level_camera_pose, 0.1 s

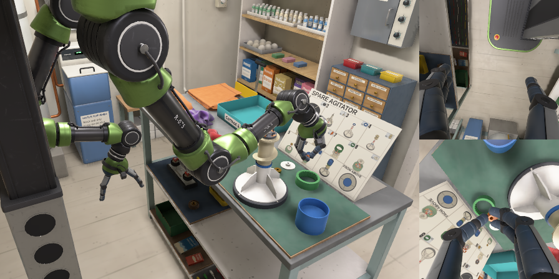R 357 605 960, 12 98 14, -99 14 -10, 1, tips 0 -9 145, 12 8 147, -12 9 147. L -304 802 993, 9 99 5, -86 10 -50, 126, tips 0 75 145, 12 -74 147, -12 -74 147. Base. Camera 1645, 2 50 87, 100 -3 0
R589651490512598514401514490001t500500500i500500500m500500500 L424700498509599505414510450126t500500500i500500500m500500500 B500500500

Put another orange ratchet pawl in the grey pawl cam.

R583637496514598517403517481000t500505498i500496498m500496498
